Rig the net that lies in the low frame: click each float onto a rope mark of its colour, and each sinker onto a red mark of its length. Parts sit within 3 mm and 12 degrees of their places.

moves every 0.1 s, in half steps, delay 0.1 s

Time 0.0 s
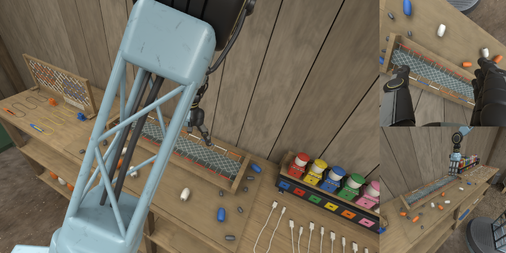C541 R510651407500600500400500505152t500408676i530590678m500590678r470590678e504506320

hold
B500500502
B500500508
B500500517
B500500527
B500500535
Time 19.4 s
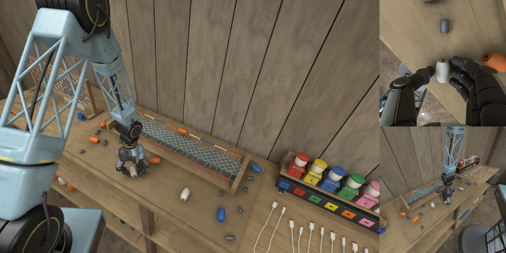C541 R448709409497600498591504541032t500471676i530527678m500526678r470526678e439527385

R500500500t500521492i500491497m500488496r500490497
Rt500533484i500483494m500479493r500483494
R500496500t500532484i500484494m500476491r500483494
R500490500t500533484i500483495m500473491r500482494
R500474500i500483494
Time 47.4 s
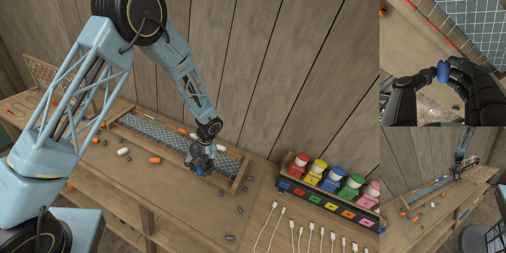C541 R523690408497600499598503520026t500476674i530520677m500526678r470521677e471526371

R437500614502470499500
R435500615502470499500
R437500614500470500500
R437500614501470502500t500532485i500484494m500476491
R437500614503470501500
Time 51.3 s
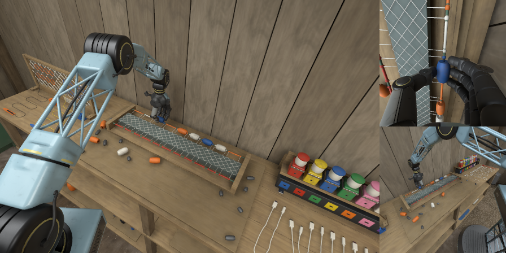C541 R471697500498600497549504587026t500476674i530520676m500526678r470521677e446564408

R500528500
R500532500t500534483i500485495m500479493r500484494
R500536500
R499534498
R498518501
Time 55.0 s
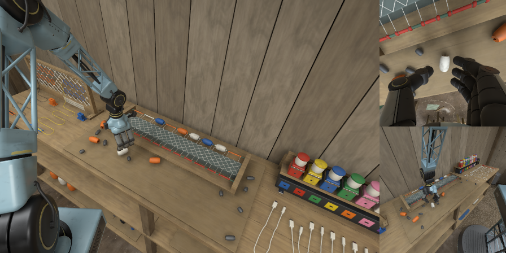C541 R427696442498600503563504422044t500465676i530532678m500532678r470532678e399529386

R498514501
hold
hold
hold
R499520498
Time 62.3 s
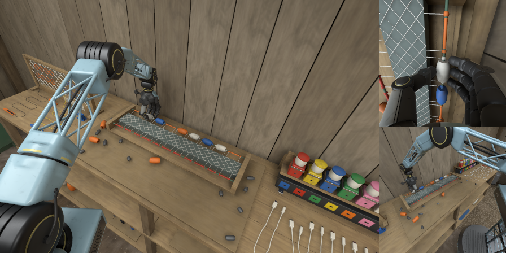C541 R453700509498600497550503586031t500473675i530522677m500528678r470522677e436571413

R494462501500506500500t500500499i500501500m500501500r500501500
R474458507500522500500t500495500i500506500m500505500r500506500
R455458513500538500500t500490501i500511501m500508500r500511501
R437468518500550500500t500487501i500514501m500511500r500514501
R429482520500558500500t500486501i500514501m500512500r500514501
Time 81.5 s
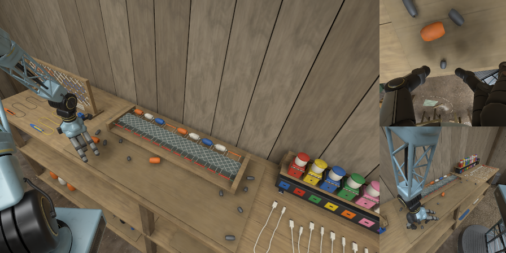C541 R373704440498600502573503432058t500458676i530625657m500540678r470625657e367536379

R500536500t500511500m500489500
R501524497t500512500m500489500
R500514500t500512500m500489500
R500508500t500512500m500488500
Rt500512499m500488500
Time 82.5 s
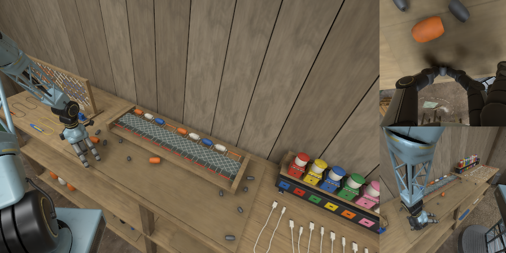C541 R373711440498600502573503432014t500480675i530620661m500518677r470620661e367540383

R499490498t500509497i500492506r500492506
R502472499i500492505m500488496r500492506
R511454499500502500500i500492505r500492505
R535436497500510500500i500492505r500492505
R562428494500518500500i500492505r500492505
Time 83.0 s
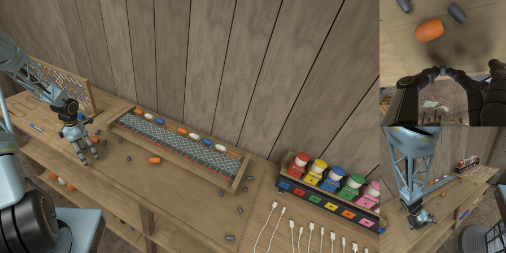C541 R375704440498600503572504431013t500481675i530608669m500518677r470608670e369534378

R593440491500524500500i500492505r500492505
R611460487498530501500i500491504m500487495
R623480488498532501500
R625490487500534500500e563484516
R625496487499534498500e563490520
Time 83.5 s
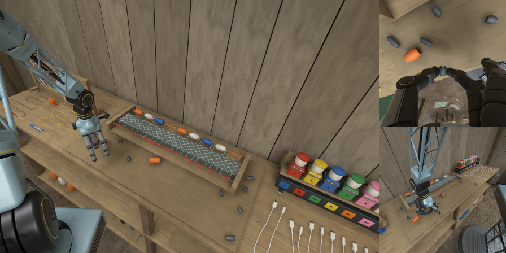C541 R398693438498600503555504417013t500481675i530596675m500518677r470599675e379526376

R627498486499534498500e561496520
R625500487500534500500e559502520
R624500485500534500500e557504521
R626500484499534498500e558506523
R627500486499534498500e560508522
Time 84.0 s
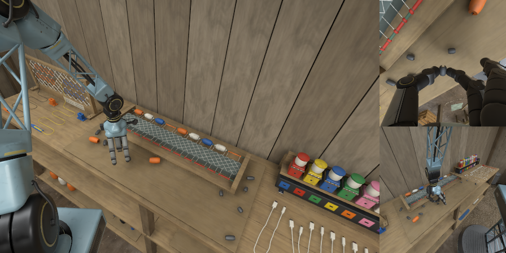C541 R430692434498600504527504404013t500481675i530595676m500518677r470599675e396525381

R627500486499534498500e559512520
R627498486500534500500e557514521
R625498487500534500500e557516521
R625500487499534498500
R625500487499534498500
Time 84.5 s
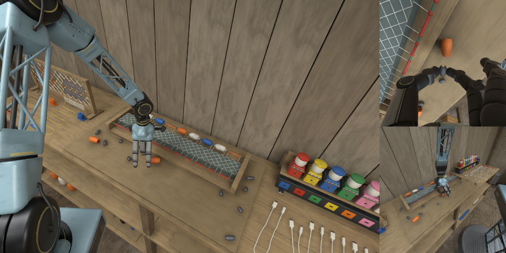C541 R467692430500600503493503400013t500481675i530595676m500517677r470599675e415529388

R625500487502534499500
R624500485502534499500
R622500486500534500500
R616500487499532498500
R606502490501528497500
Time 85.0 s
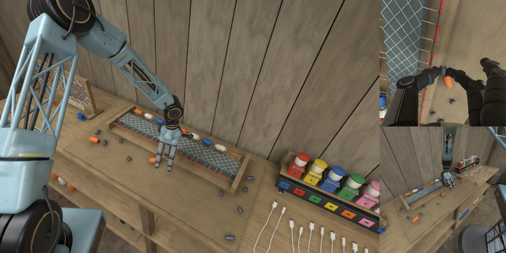C541 R496692427501600503466503406013t500481675i530595676m500517677r470599675e428534393

R581506490502522499500
R553506494502514499500
R525506496
R504504500
R498504501
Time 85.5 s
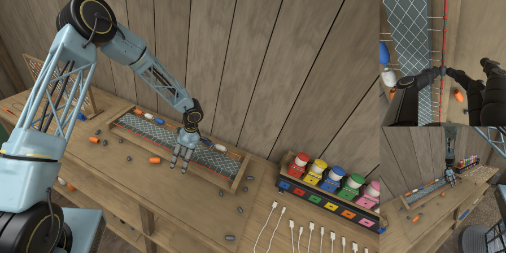C541 R515694425502600503450504413013t500481675i530595676m500517677r470599675e438541396

R500502500
hold
hold
R498498501
hold
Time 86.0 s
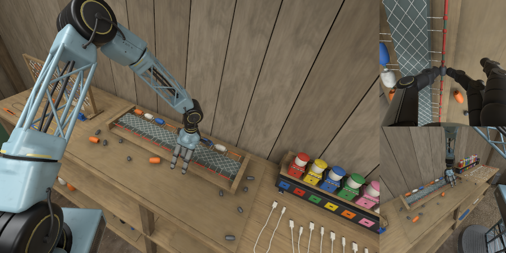C541 R515694425502600503450504413013t500481675i530595676m500517677r470599675e438541396

R498498501
R498498501
R498500501
R498500501498500501500
hold
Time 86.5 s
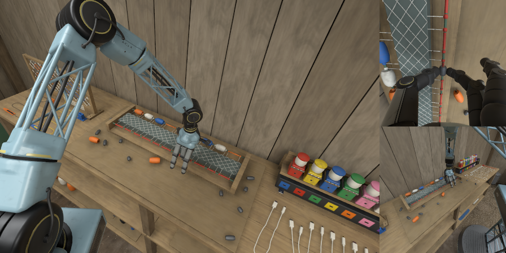C541 R514694426502600503450504413013t500481675i530595676m500517677r470599675e438541396

hold
R499508498t500517493i500504499m500474488r500503498
R500516500500502500500t500528486i500505498m500458475
R500522500t500534481i500502499m500451467r500502499
R500524500i500498501r500498500
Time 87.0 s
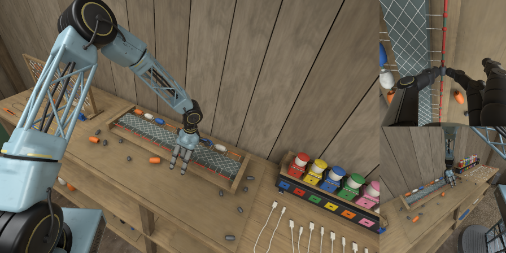C541 R514696426502600503450503414011t500482675i530599674m500516677r470601674e438542397

R500526500t500533482m500453469r500497501
R500526500t500532483i500497501m500454470r500497501
R498526501t500531483i500498501m500455471r500496502
R497534499
R497536499
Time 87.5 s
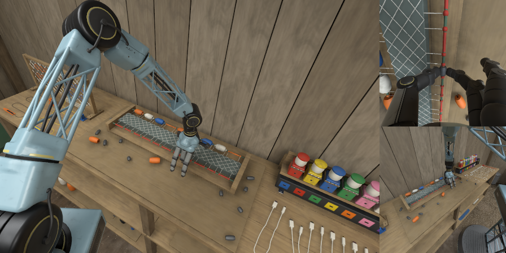C541 R515700426502600503450504414010t500483674i530595676m500517676r470596676e440545399

Rt500533482i500499500m500451469
R497518499
R496502497
R497498499t500533482m500450468r500499500
R497496499
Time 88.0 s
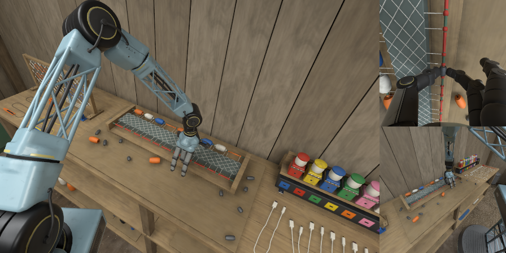C541 R515700426502600503450504414010t500483674i530594676m500516676r470595676e440544399

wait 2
Rt500518492m500473487
Rt500501500m500499500
R498494501t500499500m500501500
R498488501
R502474499t500500499m500500499
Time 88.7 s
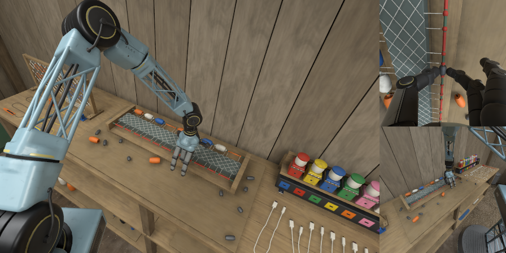C541 R514698426502600503450503414013t500481675i530594676m500518677r470594676e439544398

R511462494t500498500i500502499m500501500r500502499
R541452480500498500500t500493501i500514493m500506501r500514493
R573452463500496500500t500489501i500520489m500510501r500517491
R603462451499494503500t500486501m500513501r500517490
R618478445499492503500t500486501i500514490m500514501r500516489
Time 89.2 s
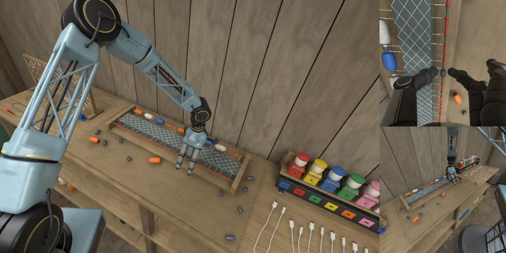C541 R525688421502600503451503413026t500475675i530609668m500524677r470608669e442539395

R623490442498492501500t500486501i500512491m500513501r500513490
R622496441498494501500t500487500m500513500r500510492
R621498441498494501500t500489500i500506496m500510500
R622504441499492498500
R624510440499492498500
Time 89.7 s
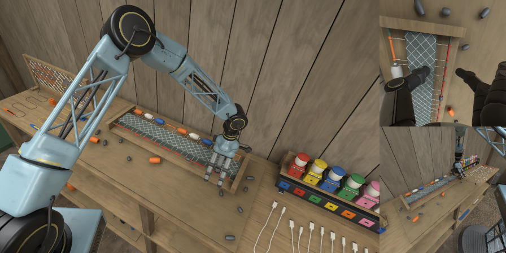C541 R560686404500600501458501409064t500456676i530625657m500543678r470624657e470546389

R618520441500494500500
R607538449500496500500i500501499
R587552460499496498500t500499500
R553554476
R524544489e524536503
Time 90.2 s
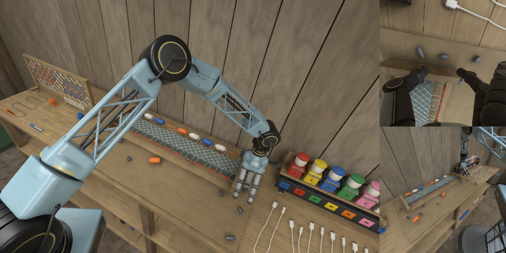C541 R585696392499600500462499407067t500454676i530623658m500544678r470624657e491560385

R504528498e507520505
R498512501e500508504
R498504501
hold
hold
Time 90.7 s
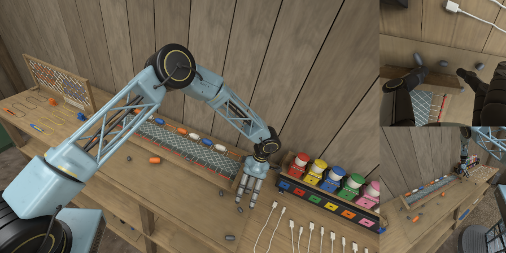C541 R585700392500600500462500407067t500454676i530623658m500544678r470624657e492563385

R498500501500498500500
hold
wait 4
R499500498
hold
hold
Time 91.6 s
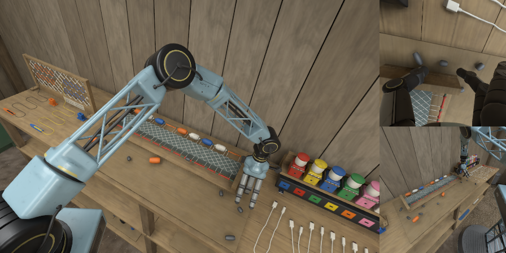C541 R585700392500600500463500407067t500454676i530623658m500544678r470624657e492563385

hold
R501522497t500504500m500496500
R500544496500502500500t500507500m500493500
R500550496t500510500m500490500
R501538497t500512500m500489500
R501524497t500512500m500488500
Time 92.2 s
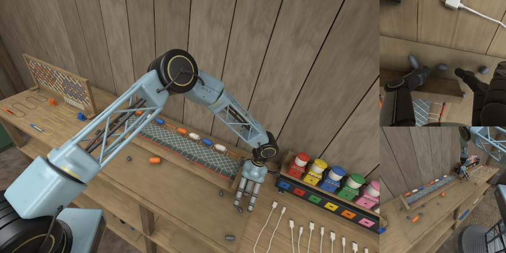C541 R585708391500600500462500407053t500461676i530623658m500537678r470624657e495568386

R502514499t500512500m500488500
Rt500512500m500488500
Rm500492500
R498504501t500505499i500500499m500494498r500499501
R499504498t500508497i500497503m500488496r500493506
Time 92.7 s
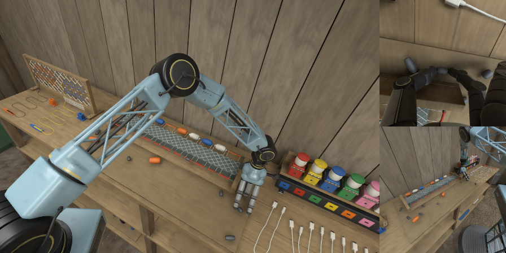C541 R586710391500600500462500407023t500475676i530623658m500522678r470624657e495568386

Rt500510497i500493506m500485495
Rt500510497i500492506m500487496r500492506
Ri500491506r500492506
Ri500493505r500492506
Ri500492505r500492505
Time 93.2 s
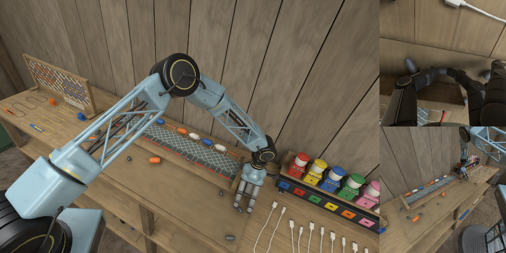C541 R586711391500600500462500408019t500476675i530611667m500519677r470614666e495568386

Ri500492505r500492505
R499498498i500493504r500492505
R499490498i500494503r500492505
R499478498
R496462500500502500500i500495502m500487495
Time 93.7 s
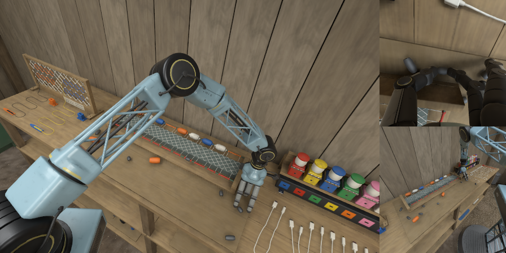C541 R586709391500600500462500407019t500477675i530602673m500519678r470602673e495567386

R486438491500508500500i500495502
R475422479498514501500
R458428464498522501500i500496502r500499500
R440452453500532500500
R434476445501536502500
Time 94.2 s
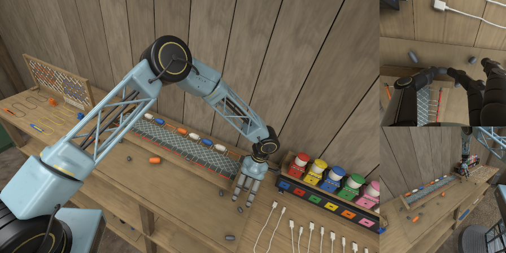C541 R579694386500600500451500413019t500477675i530596676m500519678r470599675e485552384

R433494443499538503500r500497501
R434516445498536501500
R434536449498534501500
R448558458498528501500
R465574469499520503500e517534514
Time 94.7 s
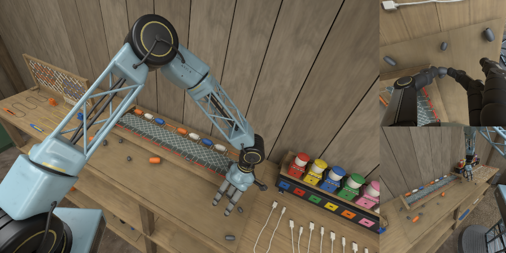C541 R563695373500600500427501432019t500477675i530594677m500519678r470596676e480546383

R482568484499510503500
R493546492500504500500
R499522498
R497512499
R501508502
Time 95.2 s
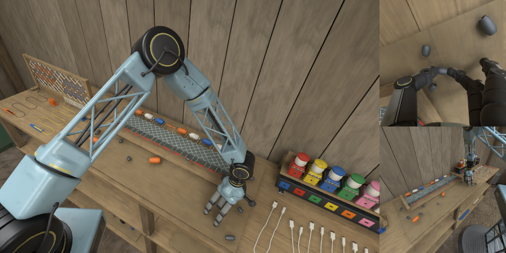C541 R558710368500600500421500439019t500477675i530594677m500519678r470596676e484553385

R500506500
R502504499
hold
hold
R501502497t500504499m500493498
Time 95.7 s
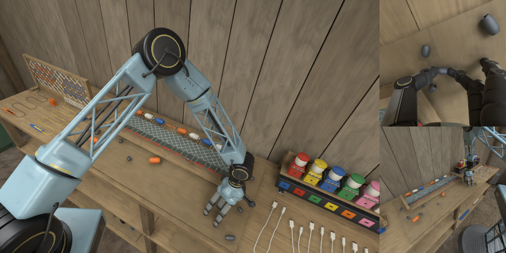C541 R558710368500600500421500439019t500477675i530594677m500520678r470596676e485554385

Rt500499500m500499500
R500500500m500501500
R500500500t500499500
R500496500t500499500m500501500
R500488500t500499500m500501500
